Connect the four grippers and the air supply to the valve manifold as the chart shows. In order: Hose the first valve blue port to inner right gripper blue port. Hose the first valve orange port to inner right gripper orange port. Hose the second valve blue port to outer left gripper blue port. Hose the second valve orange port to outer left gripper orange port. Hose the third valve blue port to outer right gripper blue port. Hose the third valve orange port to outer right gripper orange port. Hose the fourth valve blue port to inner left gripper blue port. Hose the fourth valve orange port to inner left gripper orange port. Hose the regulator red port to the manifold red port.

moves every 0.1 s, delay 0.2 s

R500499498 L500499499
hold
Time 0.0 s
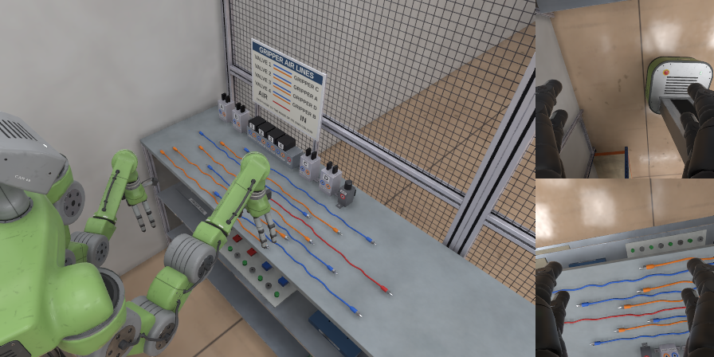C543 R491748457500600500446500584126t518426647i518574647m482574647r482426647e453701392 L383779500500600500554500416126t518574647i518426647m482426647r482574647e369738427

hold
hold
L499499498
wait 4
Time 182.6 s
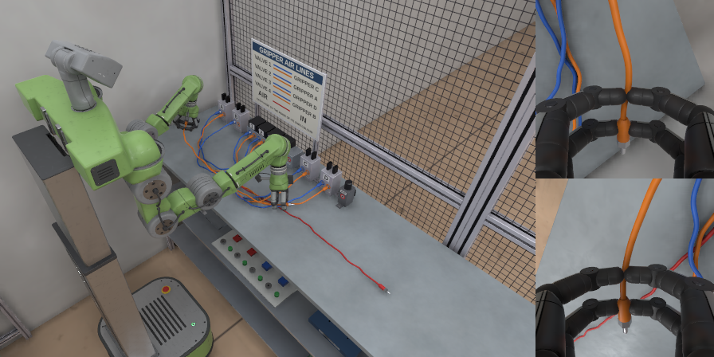C543 R514784512506595471515528595000t518492629i518507629m482510628r482488629e447738487 L406779636473596510404473498000t519508629i518494629m482488629r482511628e376741572

hold
B501501500
B503501500
B505501500
B506501500
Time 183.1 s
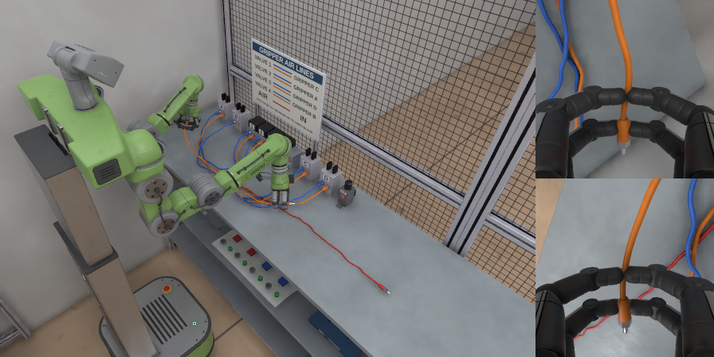C543 R515784513506595471515528595000t518492629i518507629m482510628r482488629e448738488 L406779637473596510404473498000t519508629i518494629m482488629r482511628e377741573

B507501500
B509501500
B510501500
B510501500
B510501500
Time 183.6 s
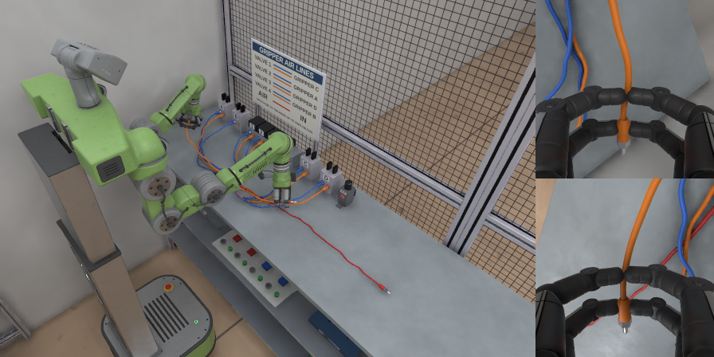C543 R517784516506595471515528595000t518492629i518507629m482510628r482488629e450738490 L409779640473596510404473498000t519508629i518494629m482488629r482511628e379741576

B510501500
B510501500
B510501500
B509501500
B508501500
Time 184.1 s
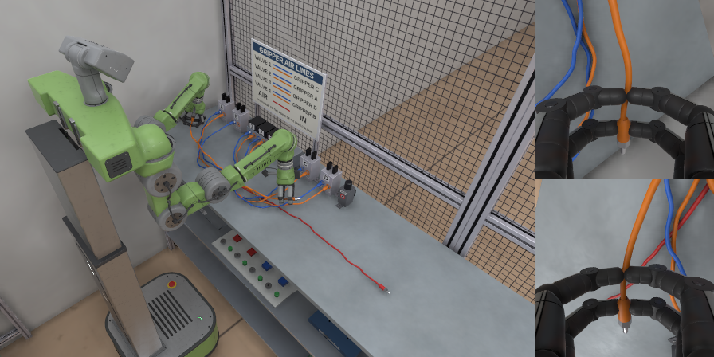C543 R521784519506595471515528595000t518492629i518507629m482510628r482488629e454738494 L412779644473596510404473498000t519508629i518494629m482488629r482511628e383741580

B507501500
B505501500
B503500500
B502500500
hold
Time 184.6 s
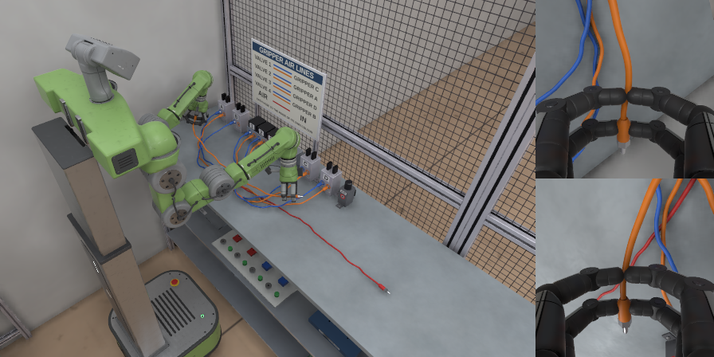C543 R523784523506595471515528595000t518492628i518507629m482510628r482488629e457738497 L415779647473596510404473498000t519508629i518494629m482488629r482511628e385741583

B503501500
B505501500
B507501500
B507500500
B505500500
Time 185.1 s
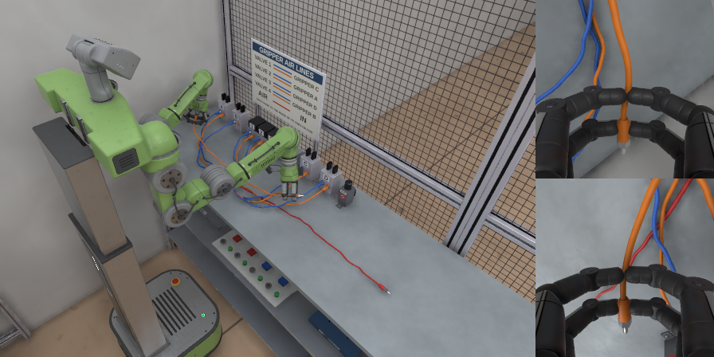C543 R524784523506595471515528595000t518492628i518507629m482510628r482488629e458738499 L416779648473596510404473498000t519508629i518494629m482488629r482511628e386741584

hold
hold
hold
hold
hold
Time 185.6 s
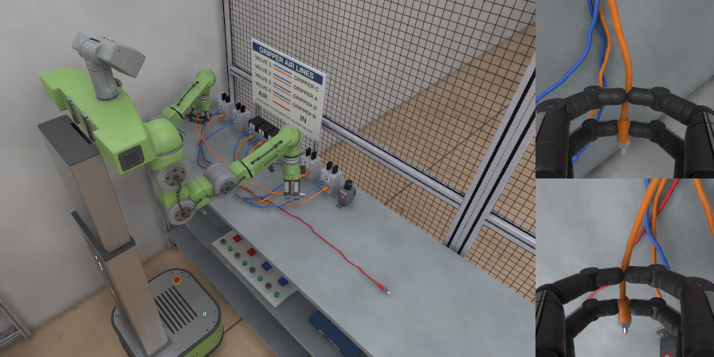C543 R526784525506595471515528595000t518492628i518507629m482510628r482488629e459738500 L418779649473596510404473498000t519508629i518494629m482488629r482511628e388741585

hold
hold
hold
hold
hold
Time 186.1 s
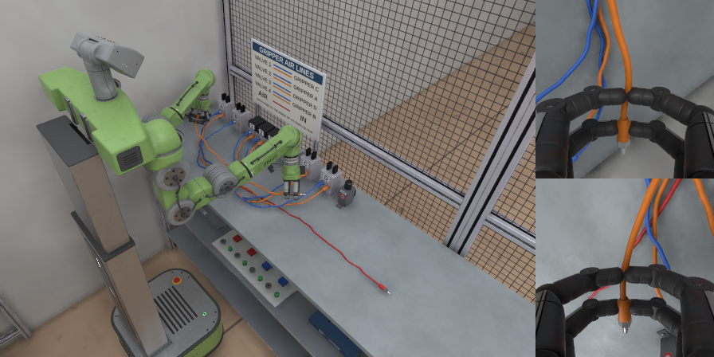C543 R526784525506595471515528595000t518492628i518507629m482510628r482488629e459738500 L418779649473596510404473498000t519508629i518494629m482488629r482511628e388741586

hold
hold
R498499510503497500500 L508500501499503501500
R497499522507493501500 L518500503499507501500e513494507
R496499533510490502500m500472479e502501504 L527500505498510502500e518490510
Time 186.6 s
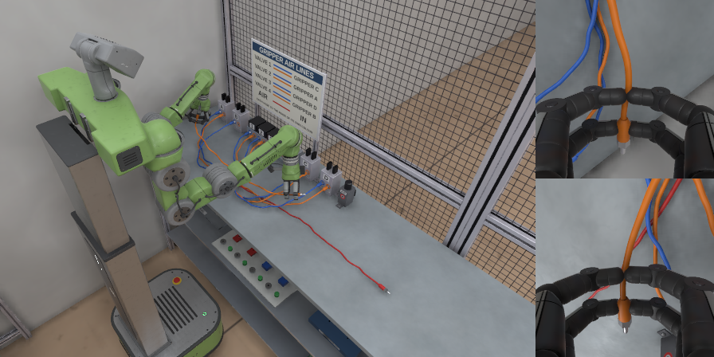C543 R526784525506595471515528595000t518492628i518507629m482510628r482488629e459738500 L418779649473596510404473498000t519508629i518494629m482488629r482511628e388741585

R495500540511489502500 L531501505498511502500e522488511
R494500544513488502500e503501507 L533502504498513502500e523488509
R493500545514487503500e501499505 L531503501498514503500e522489507
R490498543514487504500 L528502498498514503500
R486500540514486505500 L525503495498514503500
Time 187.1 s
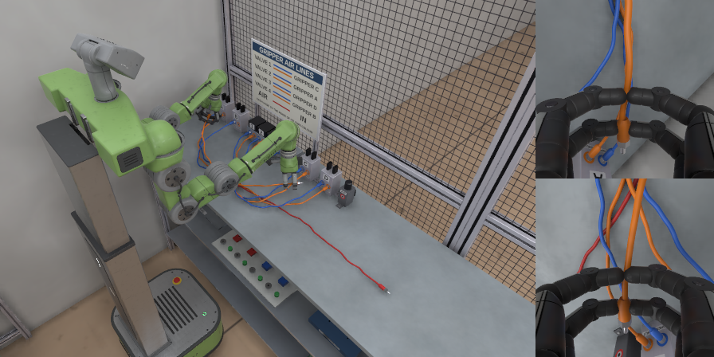C543 R524785544507599489497512599000t518493628i518507629m482510628r482488629e460739504 L432780652470595511406469516000t519508629i518494629m482488629r482511628e398736590

R482500538514486506500 L523505493498514503500
R480500536514487506500 L521506491499514502500
R479500535514487507500t500519486 L518507492499514502500
R478501534513487508500 L516508493499513503500
R479503534512486508500 L514510496499514503500
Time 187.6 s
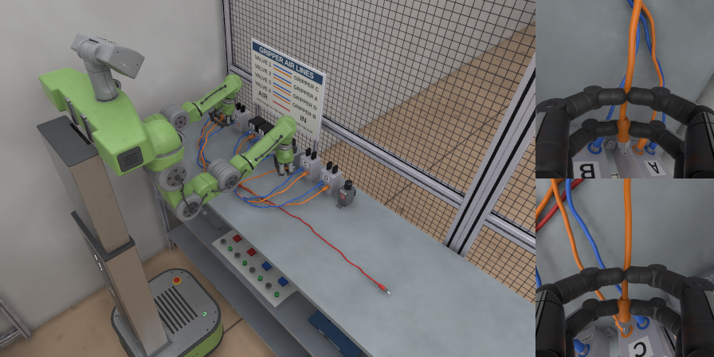C543 R517785566497599513473486595000t518493628i518507629m482510628r482488629e461740508 L445783650467593515416464541000t519508629i518494629m482488629r482511628e407735590

R481507534511486508500 L512512500500514502500
R487512531509485506500 L508515505500513501500
R493517526506485504500 L505517509500512500500
R498518520503487502500 L502516510500510500500
R500517514502489501500 L501513508500509500500
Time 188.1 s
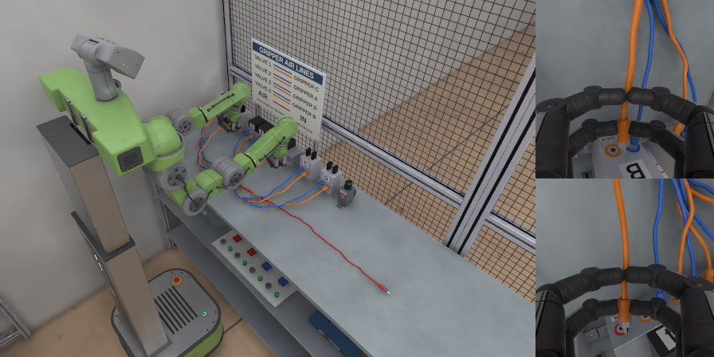C543 R507788585478593529454464581000t518493628i518507629m482510628r482488629e465741514 L453789649467592522431461561000t519508629i518494629m482488629r482511628e411739589

R501513509501492500500 L500509505501506499500
R501508505501495499500i500471475 L500506503501504499500
R500503501 Li500529476
Re503506502
R499500499500500500500
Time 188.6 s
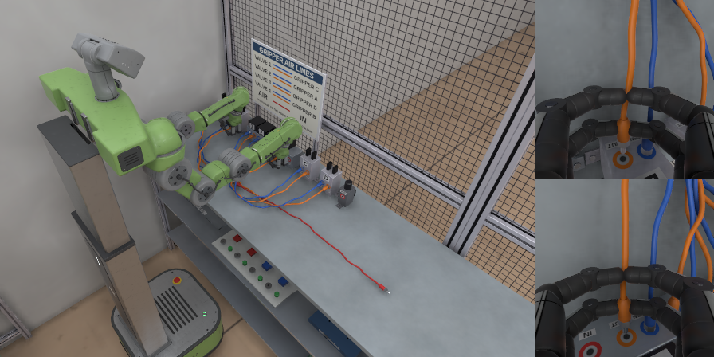C543 R507796593471592526441461571000t518493628i518506629m482510628r482488629e470739521 L454796654471592526440461570000t519508629i518494629m482488629r482511628e411744590

hold
R499499499
hold
hold
R501498501500501500500 L500498501
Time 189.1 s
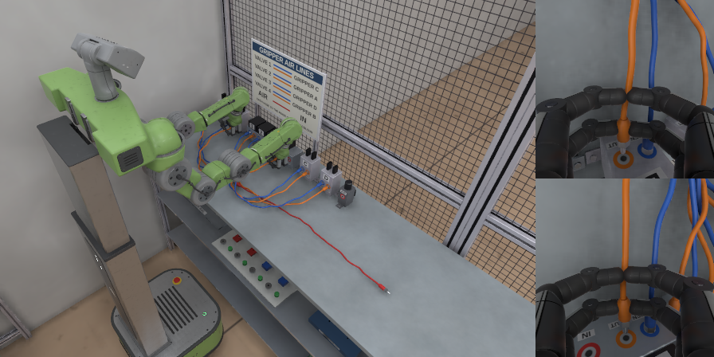C543 R507797593471592526440461570000t518493628i518506629m482510628r482488629e470739522 L454796654471592527440461570000t519508629i518494629m482488629r482511628e411744590

R502498502500502500500 L502498502
R503498503 L504499503
R504499504500501500500 L504499503
R505499504 L504499504
R504499503 L504499504
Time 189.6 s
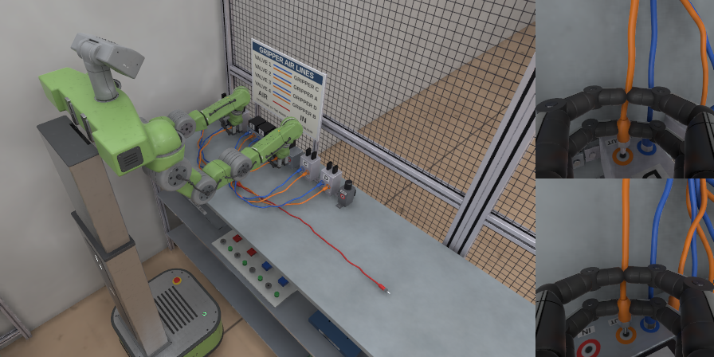C543 R508796594472592527442461571000t518493628i518506629m482510628r482488629e471739523 L456796655471592526440461570000t519508629i518494629m482488629r482511628e412742591

R503498502 L503499502
hold
hold
hold
R505498504 L505498504
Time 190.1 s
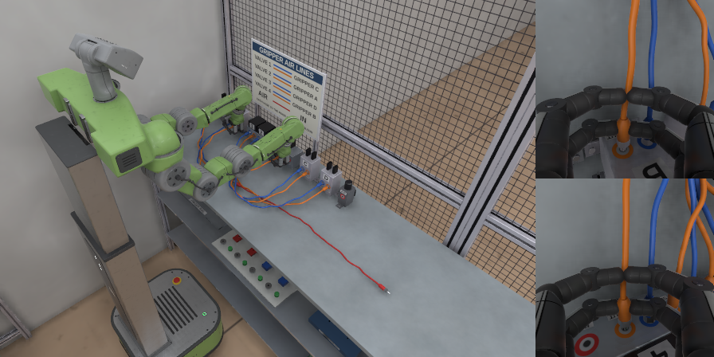C543 R509796596471592527442461572000t518493628i518507629m482510628r482488629e473737524 L457796656471592527440461570000t519509629i518494629m482488629r482511628e414740592

R507498506 L507498506500500499500
R509497507501500499500 L509497508
R511497508 L511498509
R511498509 L510498509
L507498506
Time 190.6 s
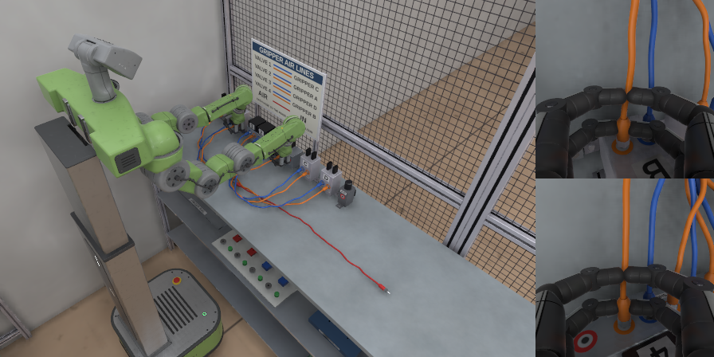C543 R510796597471592527442461572000t518493628i518507629m482510628r482487629e475735526 L458796658472592527440461570000t519509629i518494629m482488629r482510628e416738594

R504498503e499510499 L504498503e502494502
R500499500 L500499500e496505496
R499499498 L499499499
R498499497 L498499498
L498499498
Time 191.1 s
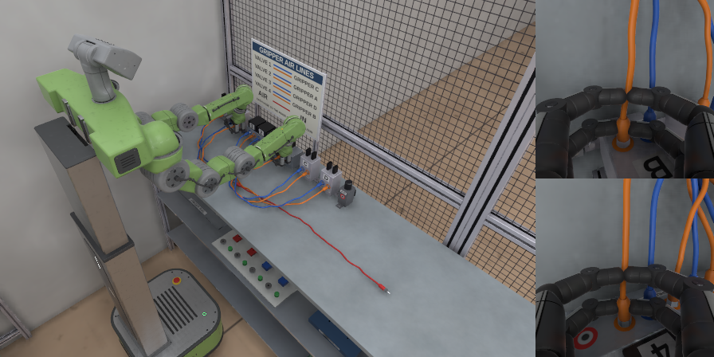C543 R511796597472592528442461572000t518493628i518507629m482510628r482487629e474740526 L459796658472592527440461570000t519508629i518494629m482488629r482510628e416738594

hold
hold
R500499499t500516488i500473478m500475482r500528480 L500499500t499482486i500526479m500528479r500475482
R500499500t500506495i500487490m500487492r500516490 Lt499492494i500512491m500516491r500486493
R500499500t500493500i500505499m500502500r500500499 L500499500t499505500i500494500m500500499r500502501
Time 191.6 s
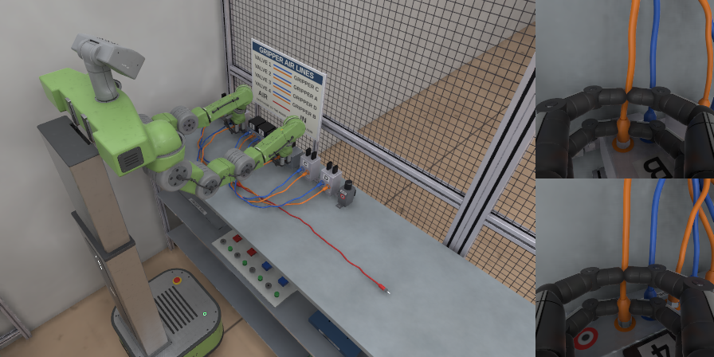C543 R511796597472592528442461571000t518493628i518507629m482510628r482488629e474741525 L459796658472592527440461570000t519508629i518494629m482488629r482510628e415739593

R500498499500501500500t500489502i500512501m500508502r500494501 L501498500500499500500t500510501i500487502m500493502r500508503
R501489495500504500500t500489502i500513501m500509502r500493501 L501489495500496500500t500511501i500486502m500493501r500509502
R501480488499508500500m500508502r500494501 L501479489500492500500m500493501r500508502
R501477480499511499500t500498501i500503501m500503501r500498501 L499477482499487499500t500502500i500497500m500497500r500503500
R500480475498514498500t500501500 L498479478498484498500t500499500m500500499r500499500
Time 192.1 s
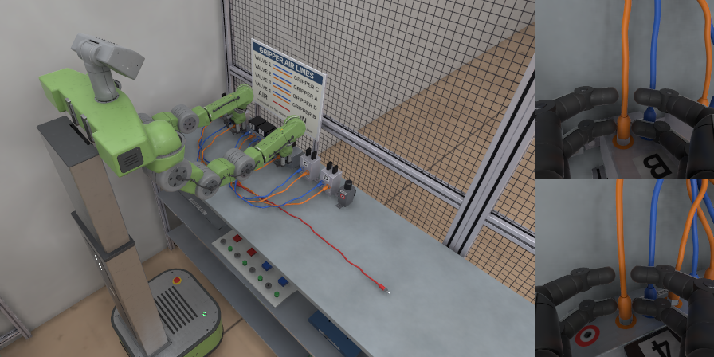C543 R512795597473592528444461573017t518482630i518516630m482517630r482483630e473741524 L459794657471592526438461568018t518518630i518484630m482483631r482517630e415738593

R500485472497516498500m500499500r500501500 L496484476498482497500i500501500m500501500r500499500
R501489471496517498500 L495489475498481496500r500499500
R501493471495517498500 L495494476497481496500
R501496472495517499500 L495497476497481496500e494495496
R502499472494517499500 L494499476498481496500
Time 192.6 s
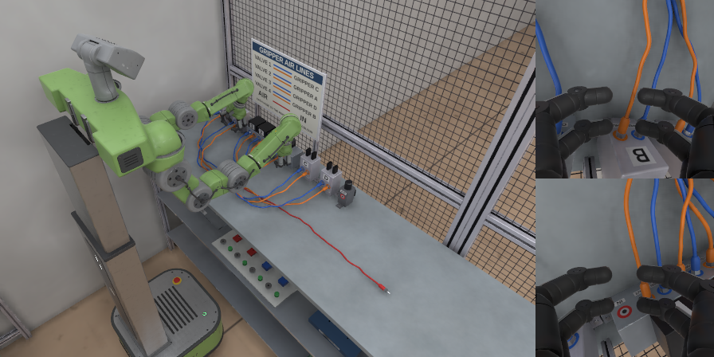C543 R513785584484594531464466587022t518481630i518519631m482519631r482481631e468748515 L458785646470594516419466549022t518519631i518481631m482481631r482519631e415731591

R502500471494517499500 L494501475498481495500
R501501471495517499500 L494502475498481495500e490502492
R502501472495518499500e496504494 L494502475499481495500e489504492
R503503473494518500500 L495503475499481495500
R503504473494517500500 L495505476499481496500
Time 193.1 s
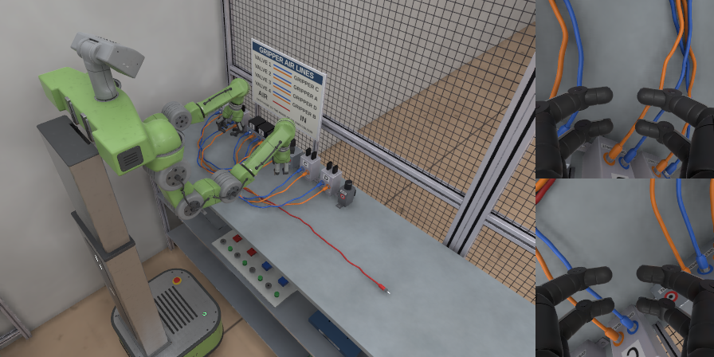C543 R514784569496597526493474596022t518481630i518519631m482519631r482481631e462753507 L456785633475597503405475519022t518519631i518481631m482481631r482519631e409730586

R503504473495517500500 L495505476500481496500e487507488
R503503473495517500500 L495504476500481495500e485512487
R503503473494517501500 L494504475500481495500
R502503473494517501500 L494504475501481496500
R502504473495517501500 L495505475501482496500
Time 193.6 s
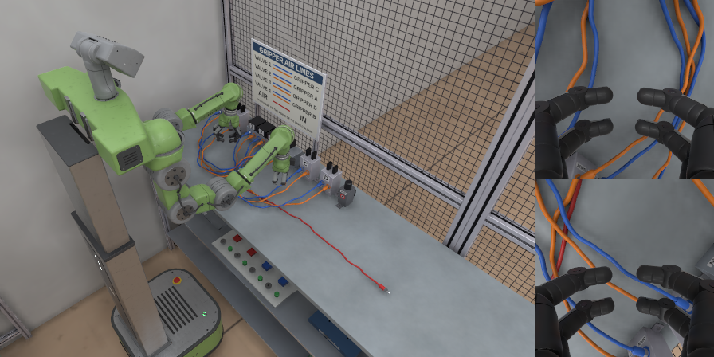C543 R517787554503599517525483595022t518481630i518519631m482519631r482481631e458756501 L454787620485599497402484485022t518519631i518481631m482481631r482519631e401734579

R503504473495517502500 L495505476502482496500e484513485
R504504473495517502500 L494504476502481496500e484519485
R504504473495517502500 L495504476502481496500e485519485
R503503475496516502500 L495504477502483497500
R502503478496515502500 L495504479502485497500
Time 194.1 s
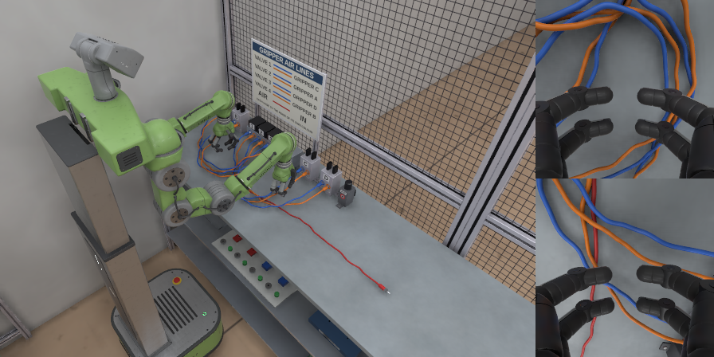C543 R518789539503600507554493584022t518481630i518519631m482519631r482481631e456756496 L452790607494600497413493451022t518519631i518481631m482481631r482519631e391741569

R502502482497512502500 L496503483502487498500
R501501486498508502500 L497502488501491499500
R500500493499504501500 L498501493500495499500
R500500498499502500500
R499500500 L499500500500500500500
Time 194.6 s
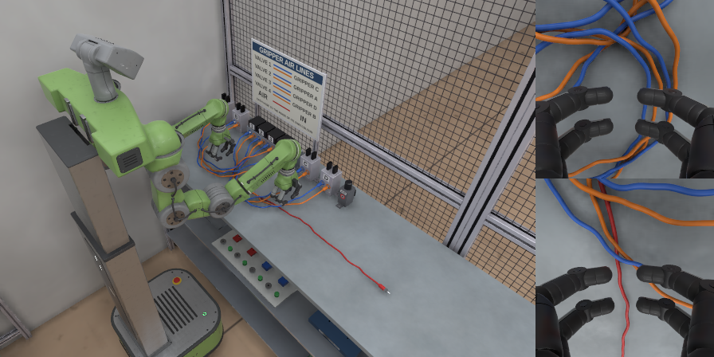C543 R520790528500600501573499568022t518481630i518519631m482519631r482481631e456755493 L450792598500600500428500430022t518519631i518481631m482481631r482519631e383744563

hold
hold
B500496500
B500489500
B500482500
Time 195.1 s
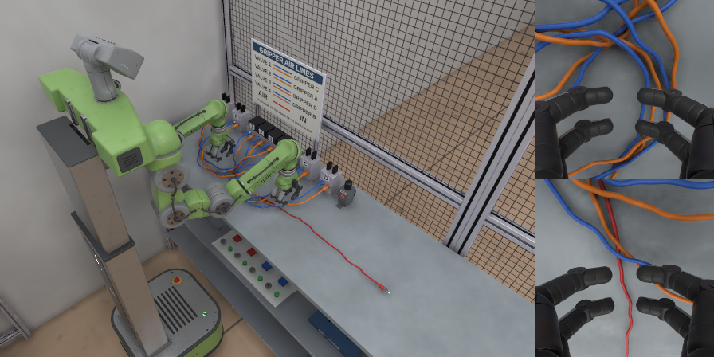C543 R520791528500600500574500567022t518481630i518519631m482519631r482481631e456755493 L450792597500600500429500429022t518519631i518481631m482481631r482519631e383744562

B500475500
B500467499
B500460499
B500454500
B500450500
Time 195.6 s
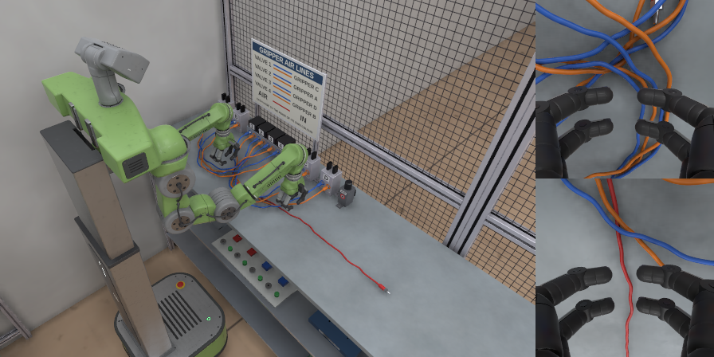C543 R527790520500600499574500567022t518481630i518519631m482519631r482481631e464755485 L457792589500600499429500429022t518519631i518481631m482481631r482519631e390744554

B500445500
B500442499
B500439499
B500436499
B500435500
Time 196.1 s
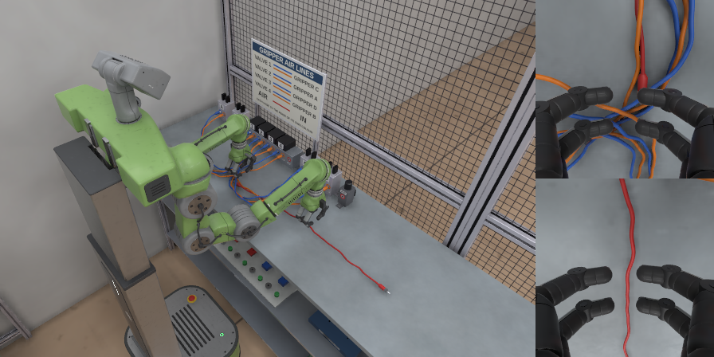C543 R545791499500600500574500567022t518481630i518519631m482519631r482481631e482755464 L475792568500600500429500429022t518519631i518481631m482481631r482519631e408744533

B500435500
B500436499
B500438499
B500441499
B500444500
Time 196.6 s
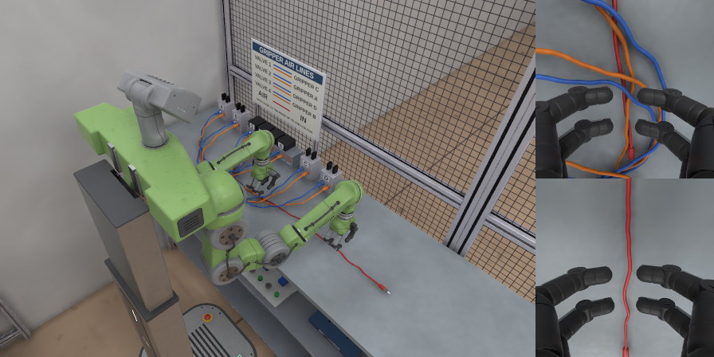C543 R568791472500600500574500567022t518481630i518519631m482519631r482481631e504755438 L499792541500600500429500430022t518519631i518481631m482481631r482519631e431744507

B500449500
B500454499
B500459499
B500465500
B500473500
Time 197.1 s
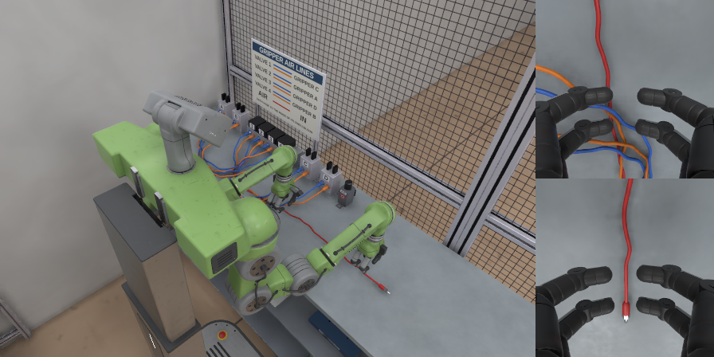C543 R587791449500600500575500567022t518481630i518519631m482519631r482481631e523755415 L518792519500600500429500430022t518519631i518481631m482481631r482519631e450744485

B500480500
B500487500
hold
hold
hold
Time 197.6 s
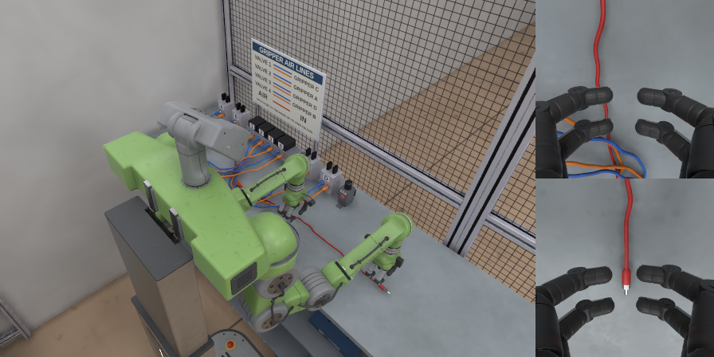C543 R596791439500600500575500567022t518481630i518519631m482519631r482481631e532755405 L527792509500600500429500430022t518519631i518481631m482481631r482519631e459745475

R498507502500501500500
R499516502500502500500e499509500
R499524502e496509499
R499528501501501500500
R498525501
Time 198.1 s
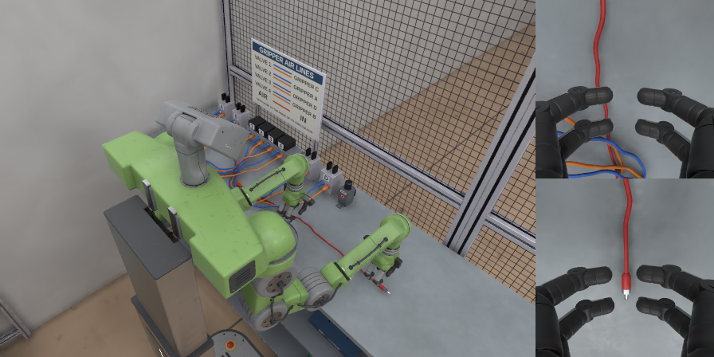C543 R595794440500600499576500565022t518481630i518519631m482519631r482481631e532757405 L526792509500600500429500430022t518519631i518481631m482481631r482519631e459744474

R499519501
R499514500
R499509499
R499504499
hold
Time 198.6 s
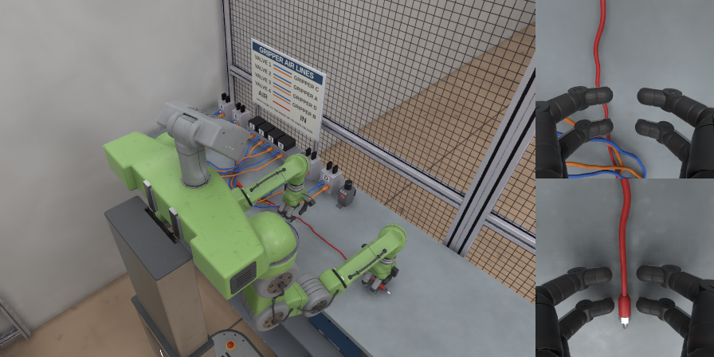C543 R595806441500600500576500565022t518481630i518519631m482519631r482481631e530763404 L526792509500600500429500430022t518519631i518481631m482481631r482519631e459745474

hold
hold
Rt500504500i500495500m500495500r500505500
hold
Rt500504500i500495500m500495500
Rt500503500i500495500m500495500r500504500
